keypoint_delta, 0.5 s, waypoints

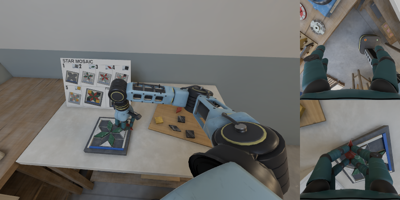R -114 507 345, 1 100 0, -50 0 -87, 2, tips 19 -8 130, 19 10 130, -19 9 130, -19 -9 130. L -530 284 -133, 0 100 0, 77 0 64, 112, tips 19 66 131, 19 -66 131, -19 -66 131, -19 66 131. Base. Head -40 44. Camera 1442, 0 70 72, 100 0 0

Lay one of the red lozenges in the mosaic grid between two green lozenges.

R451512466494500497502500503t499514493i500478488m500479489r500521489 L500500500500500500500500500 B500500500 E503500
